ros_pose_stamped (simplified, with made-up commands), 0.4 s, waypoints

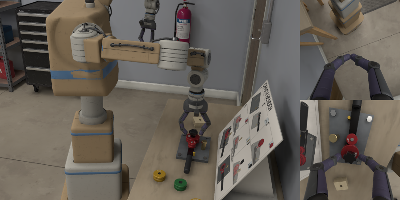R 428 -236 921, 0 0 -100, -98 19 0, 44, tips 0 -31 146, 0 30 146. L 280 465 1064, -15 -20 -97, -82 58 1, 0, tips 0 8 145, 0 -5 146. Base. Camera 165 -1342 1599, 7 90 -43, 100 -7 1
right_pose: {position: {x: 0.4282, y: -0.2360, z: 0.9214}, orientation: {x: -0.635, y: 0.772, z: 0.001, w: 0.001}}
right_gripper: {position: 0.0443}
right_thumb: {thumb_x: 0.0000, thumb_y: -0.0310, thumb_z: 0.1459}
right_index: {index_x: 0.0000, index_y: 0.0299, index_z: 0.1464}
left_pose: {position: {x: 0.2800, y: 0.4650, z: 1.0642}, orientation: {x: 0.456, y: -0.881, z: 0.055, w: 0.113}}
left_gripper: {position: 0.0000}
left_thumb: {thumb_x: 0.0000, thumb_y: 0.0085, thumb_z: 0.1452}
left_index: {index_x: 0.0000, index_y: -0.0049, index_z: 0.1462}
base: {forward: 0.0000, left: 0.0000, turn_left: 0.000}

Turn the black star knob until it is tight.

right_pose: {position: {x: 0.4190, y: -0.2451, z: 0.9707}, orientation: {x: -0.637, y: 0.770, z: 0.005, w: 0.047}}
right_gripper: {position: 0.0449}
right_thumb: {thumb_x: 0.0000, thumb_y: -0.0319, thumb_z: 0.1459}
right_index: {index_x: 0.0000, index_y: 0.0312, index_z: 0.1464}
left_pose: {position: {x: 0.2801, y: 0.4654, z: 1.0639}, orientation: {x: 0.456, y: -0.881, z: 0.054, w: 0.113}}
left_thumb: {thumb_x: 0.0000, thumb_y: 0.0061, thumb_z: 0.1440}
left_index: {index_x: 0.0000, index_y: -0.0017, index_z: 0.1444}
